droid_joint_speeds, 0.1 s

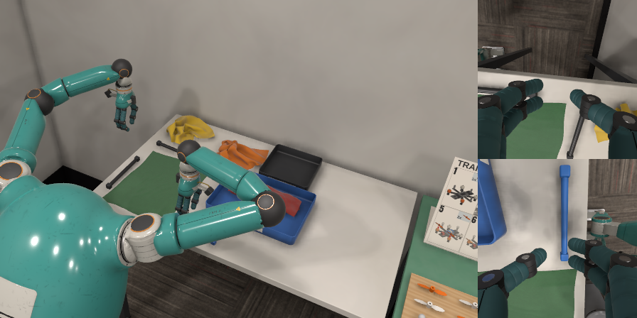R joints 121 91 -66 139 114 -91 -101, 349 -217 92, -2 0 -100, -100 4 2, 24, tips 0 -21 145, 12 20 147, -12 20 147. L joints 125 60 -73 72 -80 102 44, 614 204 122, -2 0 -100, 100 3 -2, 31, tips 0 23 145, 12 -24 146, -12 -24 146. Torso joints 322. Base. Camera -546 -745 1163, 71 29 -64, 42 -91 5

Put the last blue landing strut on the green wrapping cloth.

[-0.11, 0.18, -0.01, 0.06, -0.01, 0.07, -0.14, 0.81, 0.000, 0.000, 0.000, 0.000, 0.000, 0.000, 0.000, 0.000, 0.000, 0.06, -0.49, -0.04, -0.42, -0.10, -0.07, -0.07, 0.79, 0.000, 0.000, 0.000, 0.000, 0.000, 0.000, 0.000, 0.000, 0.000, 0.000, 0.000, 0.000, 0.00]
